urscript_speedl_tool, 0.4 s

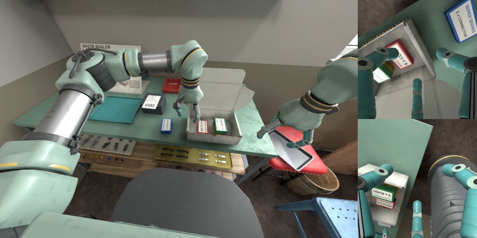R 339 341 254, 1 99 14, -37 14 -92, 89, tips 0 -52 147, 45 26 146, -45 26 147. L 50 370 386, 5 100 3, -100 5 8, 71, tips 0 44 147, 37 -22 147, -37 -22 147. Base. Head 7 46. Camera 490, 0 72 69, 100 0 0

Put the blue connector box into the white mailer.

speedl(in_tool([0.000, 0.000, 0.000, 0.00, 0.00, 0.00]), a=5) # right
rq_move(95) # right
set_thumb([0.000, 0.000, 0.000]) # right
set_index([0.000, 0.000, 0.000]) # right
set_middle([0.000, 0.000, 0.000]) # right
speedl(in_tool([-0.024, 0.172, 0.058, -0.08, 0.02, -0.14]), a=5) # left
rq_move(91) # left
set_thumb([0.000, 0.022, 0.000]) # left
set_index([0.019, -0.009, 0.000]) # left
set_middle([-0.018, -0.011, 0.000]) # left
set_base([0.000, 0.000, 0.000])
set_head([0.00, 0.00])
